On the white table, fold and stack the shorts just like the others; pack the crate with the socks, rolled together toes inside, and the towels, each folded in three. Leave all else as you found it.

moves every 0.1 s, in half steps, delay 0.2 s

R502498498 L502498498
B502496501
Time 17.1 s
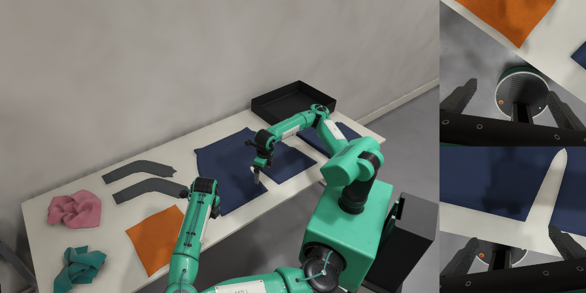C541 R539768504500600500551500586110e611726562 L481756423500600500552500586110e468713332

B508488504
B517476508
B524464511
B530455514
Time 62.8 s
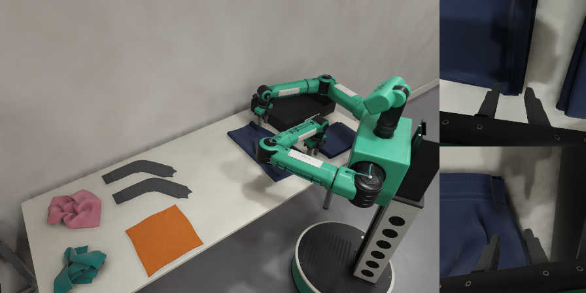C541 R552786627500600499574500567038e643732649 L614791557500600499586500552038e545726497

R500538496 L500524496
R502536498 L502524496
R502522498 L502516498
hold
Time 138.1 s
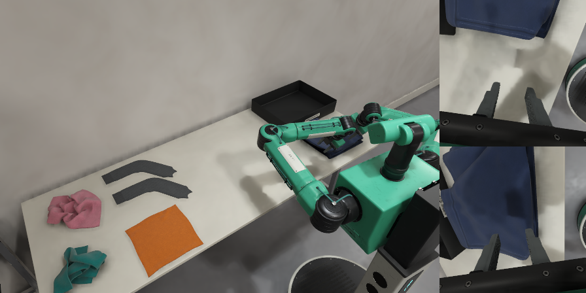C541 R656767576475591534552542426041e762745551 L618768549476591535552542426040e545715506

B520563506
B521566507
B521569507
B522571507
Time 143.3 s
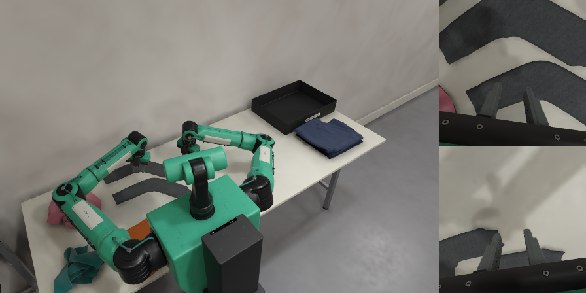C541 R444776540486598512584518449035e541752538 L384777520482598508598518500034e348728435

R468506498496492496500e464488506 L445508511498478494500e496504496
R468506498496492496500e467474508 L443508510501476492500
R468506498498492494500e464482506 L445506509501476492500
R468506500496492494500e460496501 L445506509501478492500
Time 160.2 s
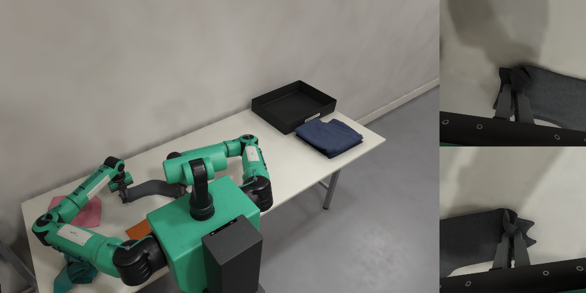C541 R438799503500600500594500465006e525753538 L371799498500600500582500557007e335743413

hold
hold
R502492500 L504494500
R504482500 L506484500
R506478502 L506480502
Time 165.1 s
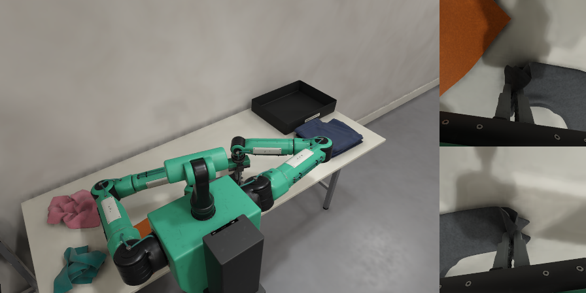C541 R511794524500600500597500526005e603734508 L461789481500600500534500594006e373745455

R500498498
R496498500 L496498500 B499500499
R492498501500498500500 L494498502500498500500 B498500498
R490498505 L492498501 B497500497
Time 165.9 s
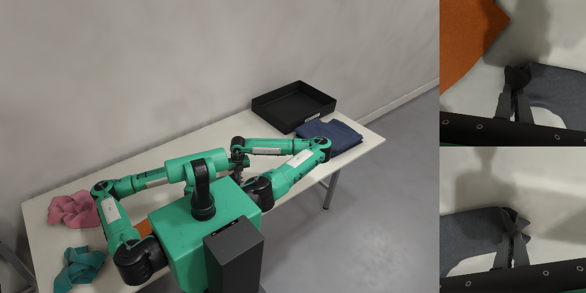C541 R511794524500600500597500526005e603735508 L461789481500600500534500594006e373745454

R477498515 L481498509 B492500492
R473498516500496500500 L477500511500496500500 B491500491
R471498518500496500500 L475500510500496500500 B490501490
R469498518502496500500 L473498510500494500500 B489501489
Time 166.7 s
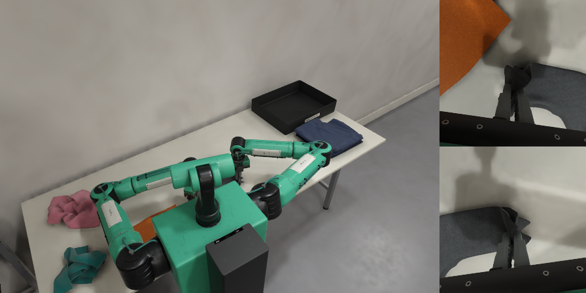C541 R511794524500600500596500527005e603738505 L460789481500600500534500594006e374745450

R456498525500494502500 L465498516500494500500 B485500486
R456498527502494502500 L465498516502494500500 B485501485
R454498529502494500500 L463498518502494500500 B484501485
R452498529502492500500 L461498518500494500500 B484500485
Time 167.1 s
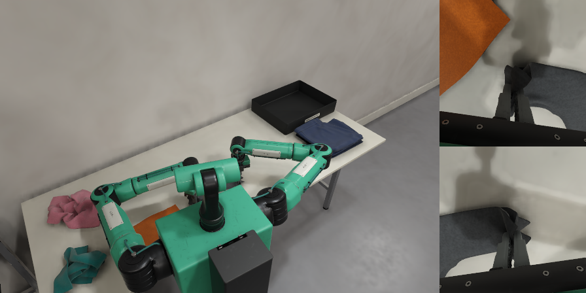C541 R511794524500600500596500526005e602740502 L461789481500600499534501594006e375744447

R450498529500492500500 L461498518500492500500 B484500484
R452498531500494500500 L461498520500492500500 B483500483
R450498533500494500500 L459500521500494500500 B482501483
R448498531502492500500 L457498519500494500500 B482500483
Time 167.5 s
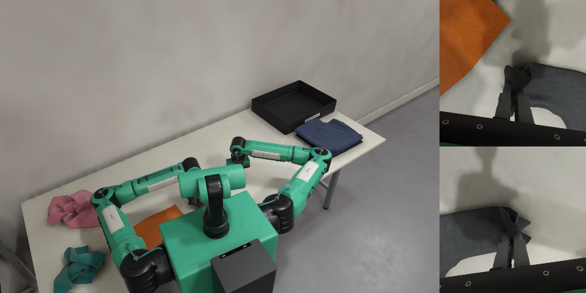C541 R511794524500600500596500527005e601743497 L461789481500600500533500594006e377744443

R448498531502492500500 L457498519502492500500e477494485 B483500483
R448498533500492500500 L457498521502492500500e479490487 B482500483
R448498535500492500500e442500530 L459498521500494500500 B482501482
R446498533502492500500e444496529 L457498519500492500500 B482501482
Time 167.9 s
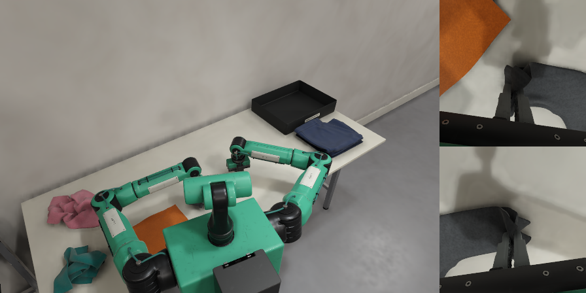C541 R511794524500600500596500526005e600744493 L461789481500600500534500594006e379744440

R448496533502494500500 L457496519500492500500 B482501483
R448498533500494500500 L457498519500492500500 B482500483
R448498533500492500500 L459498519500494500500 B482500483
R450498531502492502500 L461500522502494500500 B483500483
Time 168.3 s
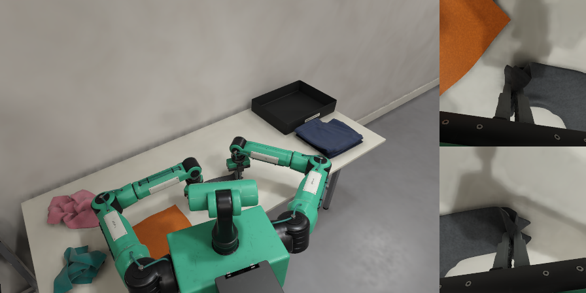C541 R511794524500600500597500526005e597744485 L461789481500600500534500594006e381742435

R450498531502494502500 L459500519502494500500 B483501483
R450498531502494500500 L459498519500492500500 B483501483
R450498529500492500500 L461498518500492500500 B483500484
R454498527500492500500 L463498518500494500500 B484500485
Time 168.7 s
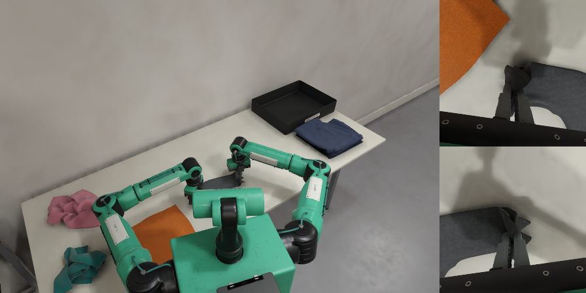C541 R511794524499600500597501526005e594744478 L461789481500600500534500594006e383742431

R456500529502494500500 L465498518500494500500 B485500485
R456500529502494500500 L465498518500494500500 B485501485
R458498525500494500500 L465498516502494500500 B486501486
R460496524500494500500 L467498514502494500500 B486500487
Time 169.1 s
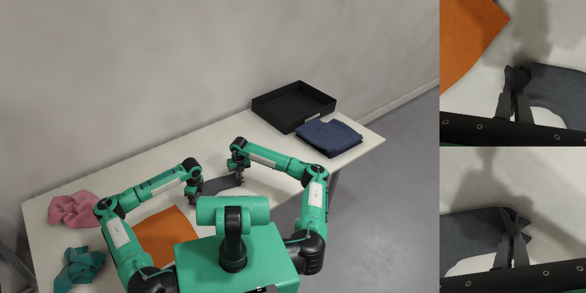C541 R512794524500600500597500526005e590744472 L461789481500600500534500594006e385742428

R463496522502494500500 L469498514 B487500487
R467498522 L473498514500496500500 B488500488
R469498522502496500500 L475498512500494500500 B489500489
R469498520500496500500 L475498512 B489500490
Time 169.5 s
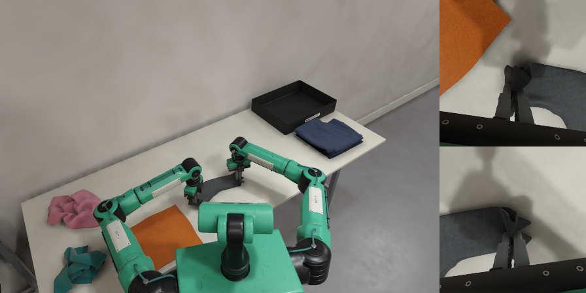C541 R512794524500600500597500526005e586743466 L461789481500600500535500594006e387742426

R473498516500496500500 L477498511500496502500 B490501490
R475498514500496500500 L479498509 B491500491
R477498513502496500500 L482498507500496500500 B492500493
R481498513502496500500 L486498507 B493500494
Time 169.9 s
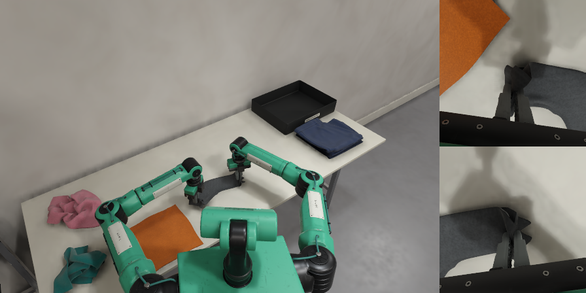C541 R512794524500600500597500525005e583743462 L461789481500600500534500594006e388742424

R483498509 L488498505e496494498 B494500494
R486498507500498500500 L490498505500498500500 B495500495
R490498505 L492498503 B496500496
R494498504500498500500 L494498502 B498500497
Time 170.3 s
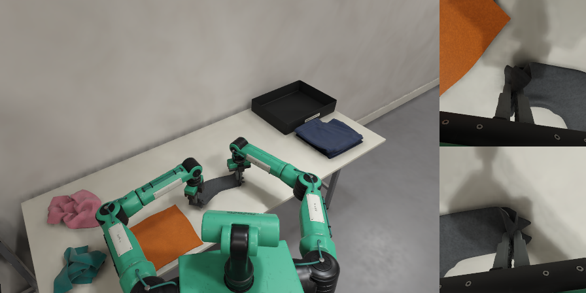C541 R512794524500600500597500526005e580742458 L461789481500600500535500594006e390741423

R496498502 L496498500 B499500498
R498498500
hold
hold
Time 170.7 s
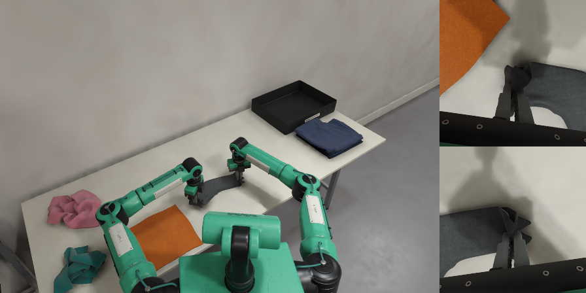C541 R512794524500600500597500526005e579742457 L461789481500600500535500594006e390741423

L500498498
hold
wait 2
R509498487500496500500 L515496481500496500500
R516498475500492500500 L528492464500492500500
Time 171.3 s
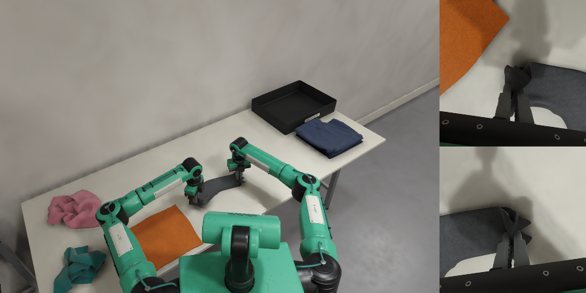C541 R512794524500600500597500526005e579742457 L461789481500600500535500594006e390741423

R520498469500490500500 L537490458500492500500
R522496471500490500500 L537490460500492500500
R520498473500490500500 L539492460500492500500
R520498473500492500500 L538492462500492500500
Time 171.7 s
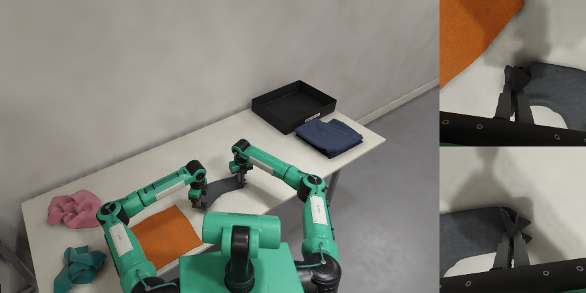C541 R516794519500600501595500532005e586742456 L468788474500600500530500596006e391741423

R520498471498492500500 L538492464500490500500
R520498471498490500500 L538490464500490500500
R522498471500490500500 L540490464500492500500
R522498471500490500500 L540490466500492500500e521492513
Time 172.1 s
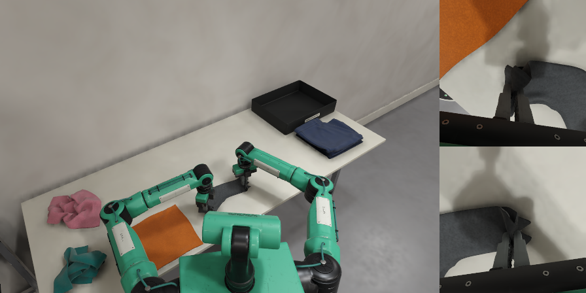C541 R520794514500600500593500537005e593743455 L476786467500600500523500597006e394742425

R522498471500490500500 L540488468500492500500e521492513
R520498473500490500500 L540488468500492500500
R522498471500492500500 L540488468500494498500
R524498471498492500500 L542488469
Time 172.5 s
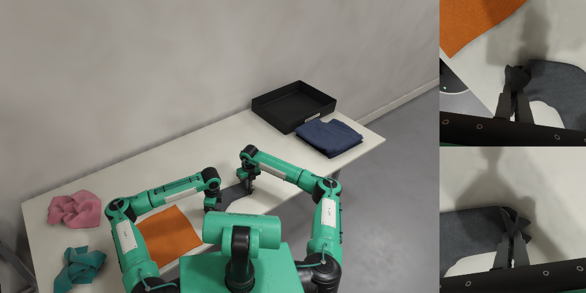C541 R524794508500600501590500544005e600743452 L484784460500600500518500598006e398741428

R526498470498492500500 L546486467500498500500
R528498470500494500500 L550486467500498500500
R530498470500494500500 L552484471500498500500
R530498470500492500500 L552484473500498500500
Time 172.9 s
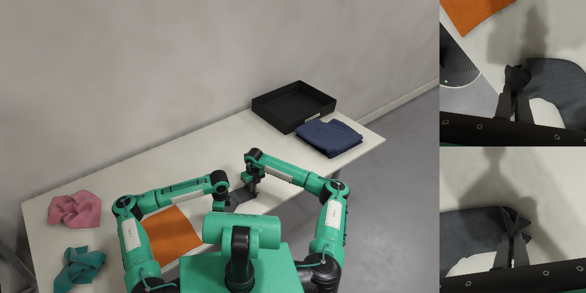C541 R530794502500600500588500548005e608743450 L494782454500600500516500599006e405740431

R530498474500492500500 L550486477500496500500
R527500478500494500500 L545486481
R523500483500494500500 L541486487
R521500487500492500500 L537488492
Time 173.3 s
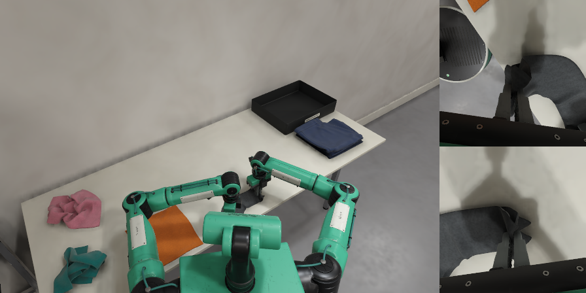C541 R536794497500600500585500552005e615744446 L504779449500600500514500599006e414739434

R516498493 L532490498
R516498497 L528492502
R516500499 L526492504500502498500
R518500501 L526492504
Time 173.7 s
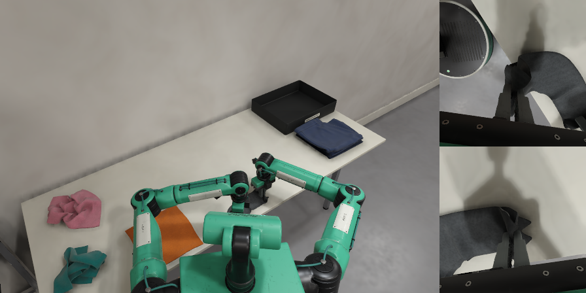C541 R540795496500600500584500555005e619743444 L512777449500600500514500599006e421738437

R518500503500498500500 L526492506
R520500503 L526492506502502500500
R520502505 L524492508e528488506
R522500507 L524492508500502500500e528486506
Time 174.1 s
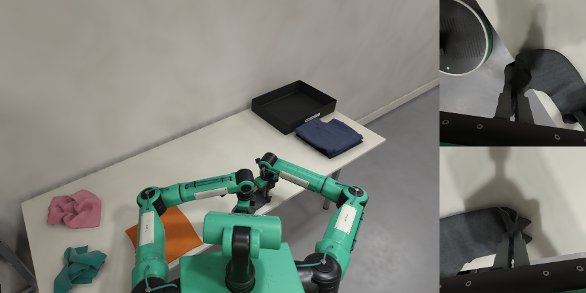C541 R545795497500600500583500555005e621744442 L517776451500600500516500599006e427737438

R522500507 L524494508500502500500
R521500509500498498500 L523494510
R521502511 L521494511500502498500
R521502511500498500500 L519496511500504498500
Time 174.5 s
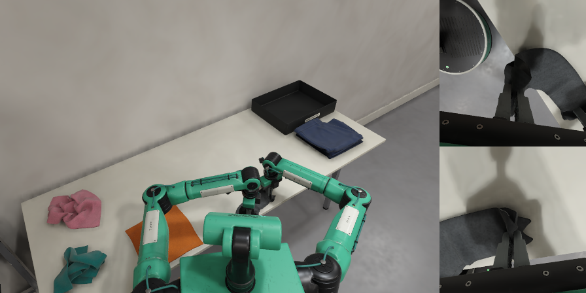C541 R549796499500600500583500556005e623744441 L522775452500600500517500599006e431735439

L512498505
R504498500 L504498500
hold
hold
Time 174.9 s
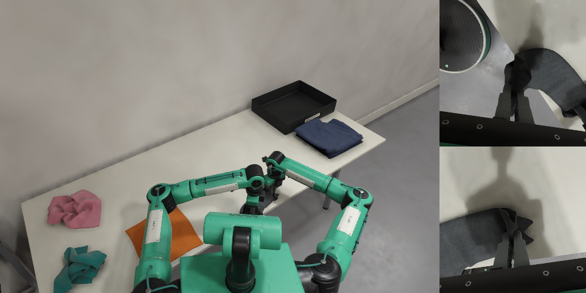C541 R552797501500600500583500556005e625744440 L526775455500600500519500598006e435735439

hold
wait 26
R500498498 L492498501500504500500
R502498500 L488500507500508500500
R502500500 L483500509500510500500
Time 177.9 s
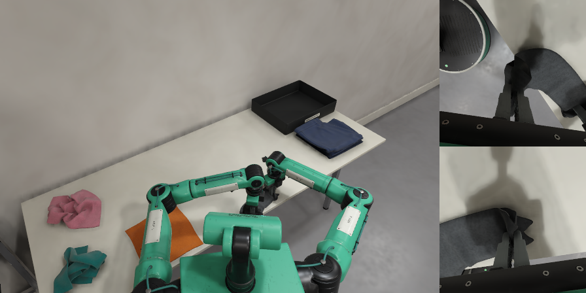C541 R552797501500600500583500556005e625744440 L526775455500600500519500598006e435735439

R502500500 L483502509500512500500
L484500507500512500500
R502498498 L484500507500512500500
R502498498 L483500509500512500500
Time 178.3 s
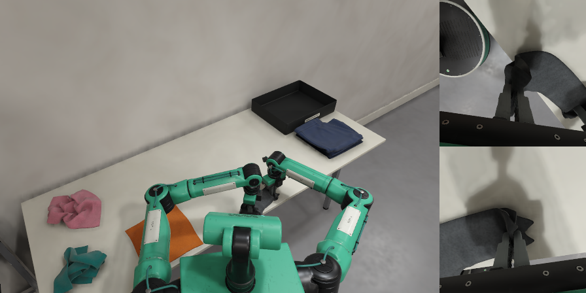C541 R553797501500600500583500556005e625744440 L522775457500600500527500596006e432735439

R504500500 L483502509502512500500
L483502509502510500500
R502498500 L484500507500510500500
R502498498 L483500509500512500500
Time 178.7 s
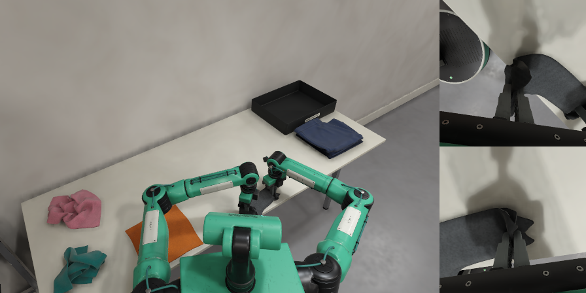C541 R554797502500600500583500556005e625744440 L519776459500600500535500594006e430735438

R504498500 L483500509500512500500
R502500500 L484502507500512500500
R502500500 L486500507500510500500
L490500503500506500500
